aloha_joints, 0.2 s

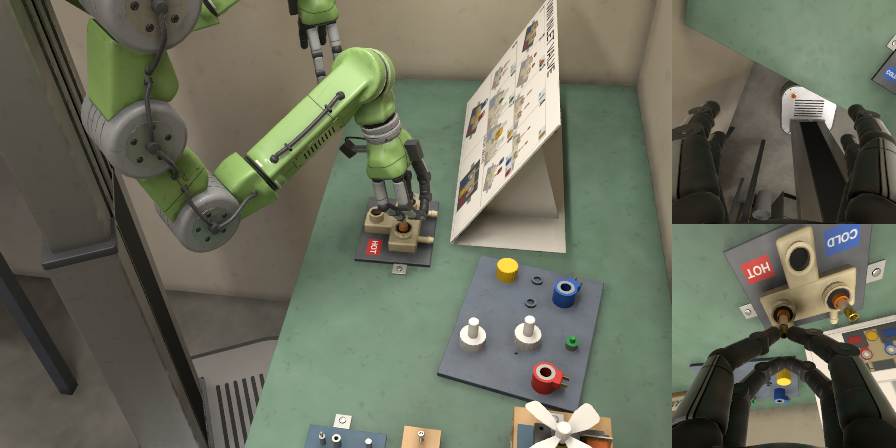R joints -20 -18 21 110 115 133 99, 406 -147 91, 21 -20 -96, 68 74 0, 5, tips 18 -10 147, 18 11 147, -18 7 146, -18 -6 146. L joints 2 -55 85 85 115 154 -157, 349 206 190, 0 0 -100, 0 -100 0, 126, tips 18 74 147, 18 -74 147, -18 -74 147, -18 74 147. Torso joints 832. Base. Camera 136 -987 908, 12 72 -69, 96 -25 -9
[0.030, -0.968, 1.490, 1.487, 2.000, 2.690, -2.742, 1.00, 0.018, 0.074, 0.147, 0.018, -0.074, 0.147, -0.018, -0.074, 0.147, -0.018, 0.074, 0.147, -0.355, -0.311, 0.373, 1.919, 2.010, 2.322, 1.721, 0.04, 0.018, -0.010, 0.147, 0.018, 0.011, 0.147, -0.018, 0.007, 0.146, -0.018, -0.006, 0.146, 0.832, 0.000, 0.000, 0.000]

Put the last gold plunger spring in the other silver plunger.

[0.030, -0.968, 1.490, 1.487, 2.000, 2.691, -2.742, 1.00, 0.018, 0.074, 0.147, 0.018, -0.074, 0.147, -0.018, -0.074, 0.147, -0.018, 0.074, 0.147, -0.355, -0.311, 0.373, 1.919, 2.010, 2.322, 1.721, 0.05, 0.018, -0.011, 0.147, 0.018, 0.012, 0.147, -0.018, 0.008, 0.146, -0.018, -0.007, 0.146, 0.832, 0.000, 0.000, 0.000]
